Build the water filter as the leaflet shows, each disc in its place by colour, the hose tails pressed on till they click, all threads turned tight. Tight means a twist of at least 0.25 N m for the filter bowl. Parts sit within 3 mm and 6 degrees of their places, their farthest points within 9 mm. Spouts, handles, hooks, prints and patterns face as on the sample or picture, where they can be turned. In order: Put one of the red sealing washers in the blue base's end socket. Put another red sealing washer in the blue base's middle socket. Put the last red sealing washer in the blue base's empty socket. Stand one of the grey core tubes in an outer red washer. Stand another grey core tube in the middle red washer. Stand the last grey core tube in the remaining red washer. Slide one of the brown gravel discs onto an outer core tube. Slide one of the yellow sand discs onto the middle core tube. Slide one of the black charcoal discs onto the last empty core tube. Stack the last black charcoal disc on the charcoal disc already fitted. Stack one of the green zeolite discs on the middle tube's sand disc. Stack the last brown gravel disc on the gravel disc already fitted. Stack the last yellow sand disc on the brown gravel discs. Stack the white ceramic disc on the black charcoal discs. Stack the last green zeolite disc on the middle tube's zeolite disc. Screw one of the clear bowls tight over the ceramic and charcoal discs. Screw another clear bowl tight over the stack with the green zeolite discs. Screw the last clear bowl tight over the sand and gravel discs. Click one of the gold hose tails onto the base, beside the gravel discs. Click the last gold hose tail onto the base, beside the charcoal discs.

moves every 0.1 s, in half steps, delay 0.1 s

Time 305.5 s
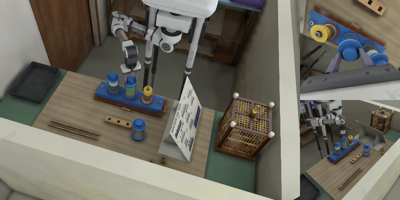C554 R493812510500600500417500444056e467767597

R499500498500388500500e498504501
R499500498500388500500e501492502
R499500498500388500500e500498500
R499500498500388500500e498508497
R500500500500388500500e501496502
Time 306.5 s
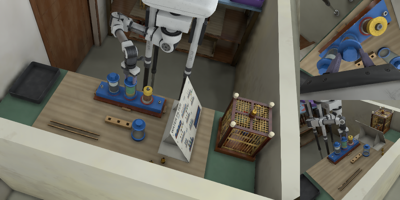C554 R492812510500600500586500449056e467767596

R503500500500388500500
R500500500501412502500
R500500500500454500500
hold
hold
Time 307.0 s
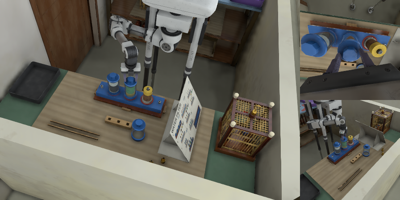C554 R493812510500600500600500508056e466772595

R500500500500502500480
hold
hold
hold
hold
hold
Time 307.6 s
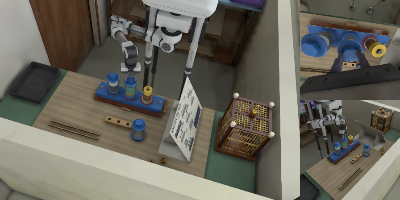C554 R493812510500600500600500507041e466772595

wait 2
R500500500500544500500
R498500501500588500500
R498502501500610500500
R498502501500612500500
R498502501500612500500e511454509
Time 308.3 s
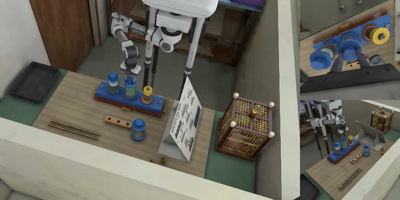C554 R493812510500600500586500449041e467768596

R498502501502612499500
R498502501502612499500
R500502503500612500500
R500502503500612500500
R500502503500612500500
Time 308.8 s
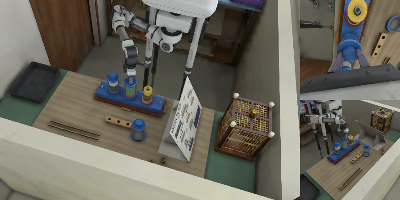C554 R492812510500600500493500400041e470755598

R501502502500612500500
R501502502500612500500e512470504
R501502502502612499500e505486504
R501502502502612499500e504490502
R501502502502612499500e498502501
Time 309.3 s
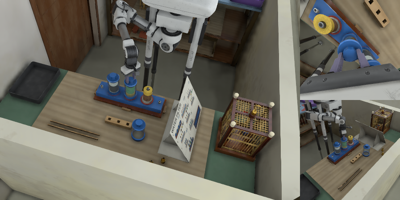C554 R492812510499600500412499453041e473748599

R502502503500612497500e501502502
R501502502500612497500e497508502
R503502500500612497500e502494499
R503502500500612497500e497506500
R503502500500612497500e500500500
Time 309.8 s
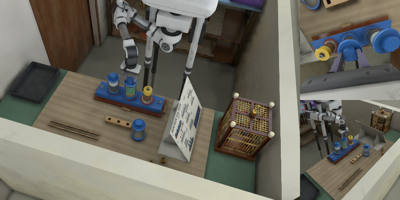C554 R493812510499600500408499540041e473747599

R503502500500612497500e496512501
R503502500499612498500e500502500
R503502500499612498500e496514501
R502502499499612498500e500502500
R502502499499612498500e498504501
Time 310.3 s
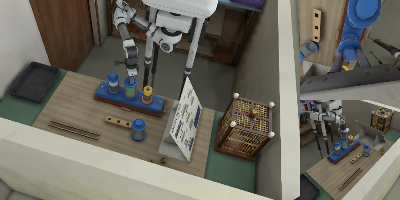C554 R493812510499600500485499599041e472748598

R502502499499612498500e501500502
R502502499499612498500
R502502499499606498515e514470502
R502502499499568498500
R502502499500526500500
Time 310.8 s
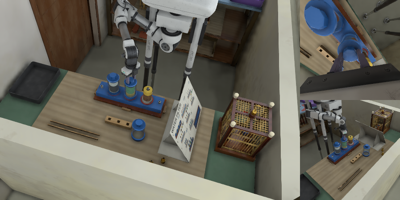C554 R493812510500600500575500566043e474743598

hold
hold
hold
R498500501499492498500
R500500500500456500500
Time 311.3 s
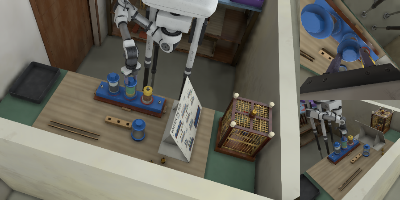C554 R493812510500600500575500567056e474743598

R500500500498414501500
R500500500498392501500
R501500502500388500500
R501500502500388500500
R501500502500388500500e483550497
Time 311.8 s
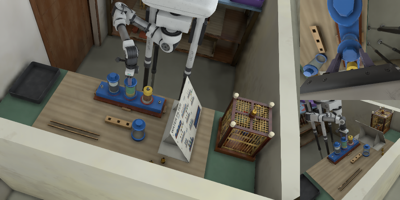C554 R493812510500600500495500600056e470754598

R498500501500388500500
R498500501501388502500
R498500501498388501500
R500500500498388501500
R498500501500388500500
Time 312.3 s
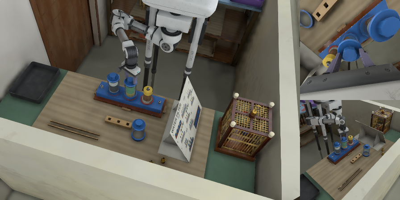C554 R493812510500600500413500549056e467765597

R500500500501388502500e497510495
R498500501500388500500e501498502
R498500501500388500500e500502500
R498500501500388500500e501498502
R499500498500388500500
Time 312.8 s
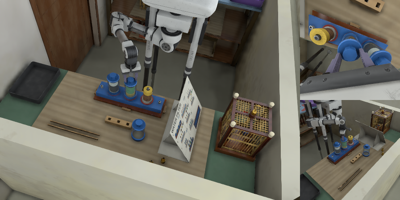C554 R493812510500600500412500452056e467767597

R500500500500388500500e501496502
R499500498500388500500e501490502
R499500498498388501500
R499500498500388500500e499502498
R500500500500388500500e502494499
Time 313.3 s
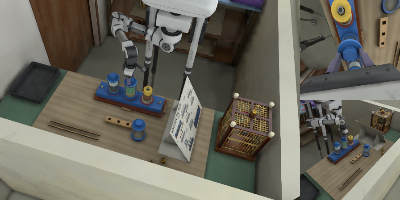C554 R492812510500600500493500400056e467768597

R500498500500388500500
R502500499500388500500e500494500
R500502497500388500500e500492497
R499500498498388501500
R502500499498388501500e500502500
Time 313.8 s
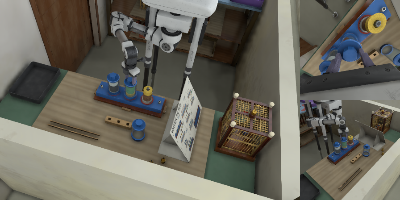C554 R493812510500600500574500433056e467766596

R502500499500388500500e500494500
R500500500501396502500
R500500500500432500500
hold
R500500500500496500500
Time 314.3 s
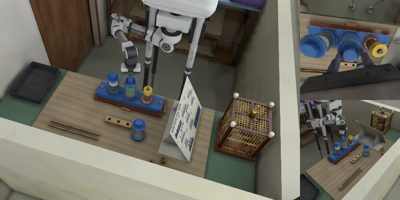C554 R493812509500600500600500508056e466770596

R500500500500500500480
hold
R500500500
hold
hold
hold
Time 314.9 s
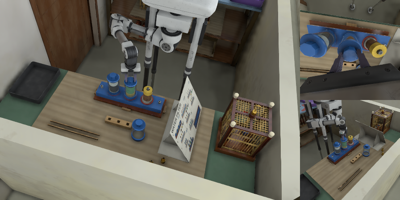C554 R493812509500600500600500508041e466770596

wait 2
R500500500500546500500
R498500501500590500500
R498500501500610500500
R498500501500612500500
R498500501502612499500e512452506
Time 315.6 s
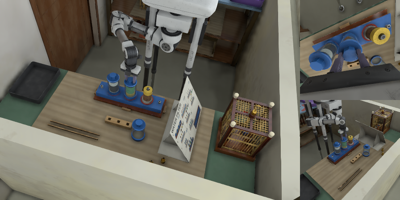C554 R493812510500600500586500449041e467765597

R498500501502612499500
R500500503502612499500
R500500503500612500500
R501502502500612500500
R501502502502612499500
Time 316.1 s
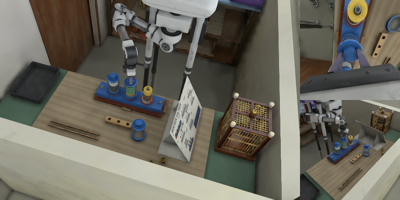C554 R492812510500600500503500400041e471754599

R501502502502612499500e506484501
R501502502502612499500e504490502
R501502502502612499500e500500503
R502500503502612499500e500498500
R501500502502612499500e496508501
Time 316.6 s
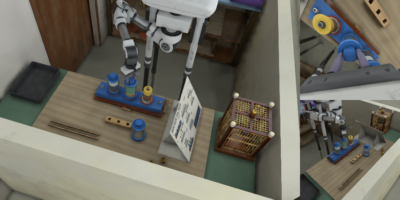C554 R492813510499600500412499453041e473748599

R501500502500612497500e498504501
R503502500500612497500e502496499
R503500500500612497500e500502500
R503502500500612497500e499504498
R503500500500612497500e496510501
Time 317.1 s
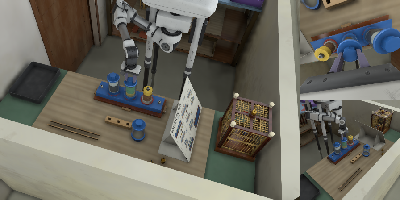C554 R493813510499600500409499541041e473748599

R503502500499612498500e501496502
R503502500499612498500e498506501
R502502499499612498500e501498502
R502500499499612498500e496514501
R502502499499612498500e500504503
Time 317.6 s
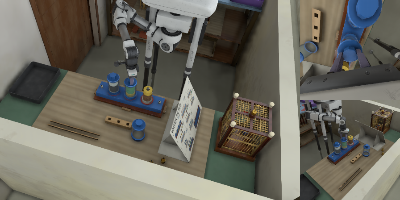C554 R493813510499600501496499600041e472748598

R502500499499612498500e498506504
R502502499499612498500e500502503
R500502500499604498515
R500500500499568498500
hold
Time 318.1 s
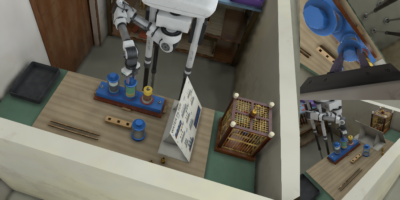C554 R493813510500600500575500567041e473745598

hold
R500500500500500500500
hold
R502500499500492500500
R500500500498454501500
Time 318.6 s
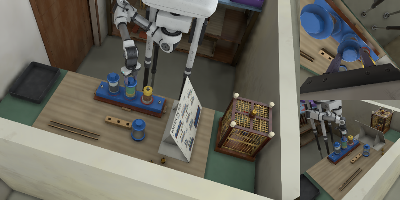C554 R493813510500600500576500565056e473745598

R500500500498414501500e484544501
R501500502500394500500
R501500502500388500500
R501500502500388500500
R500500500500388500500
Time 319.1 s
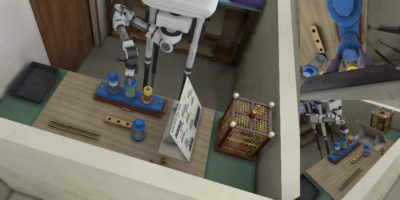C554 R493813510500600500495500600056e470757598

R498500501500388500500
R498502501498388501500
R498500501498388501500
R500500500501388502500
R500500500501388502500e495516496
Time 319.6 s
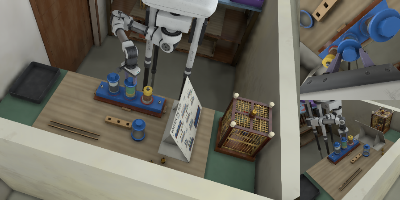C554 R493813510500600500413500549056e467767597

R498500501500388500500e500504503
R498500501500388500500
R498500501500388500500e501496502
R499502498500388500500e501494504
R497500500500388500500
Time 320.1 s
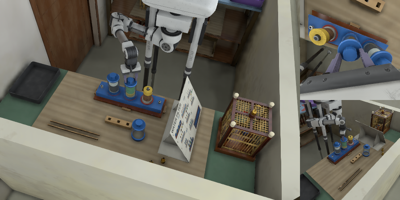C554 R493813510500600500412500453056e467767597

R500500500500388500500e500500500
R499500498500388500500e500496500
R500500500498388501500
R499500498500388500500e500498503
R499500498500388500500e502490499
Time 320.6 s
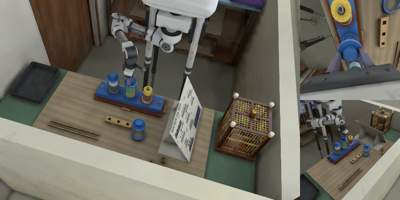C554 R493813510500600500483500401056e467769597

R502498499500388500500e500494500
R502500499500388500500e500496500
R499500498500388500500e499500498
R499500498500388500500e498508497
R502500499498388501500e502496499
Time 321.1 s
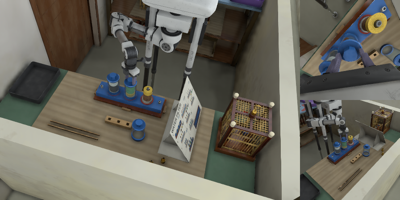C554 R492813510500600500574500433056e467767596

R502500499498388501500
R501500502501396502500e497512495
R500500500500432500500
R500500500500472500500
hold
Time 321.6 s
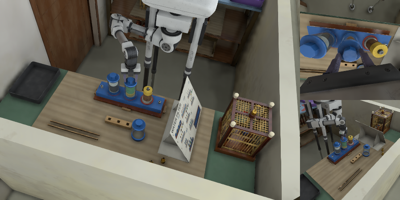C554 R493813510500600500600500508056e466770596

R500500500500500500480
R502500499500502500500
hold
R500500500
hold
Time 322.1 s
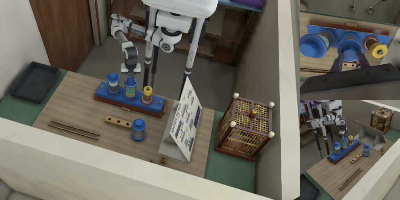C554 R493813509500600500600500507041e466770596

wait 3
R500500500500542500504
R500500500500584500500
R498500501500604500500
R498500501500604500500
R498500501500604500500
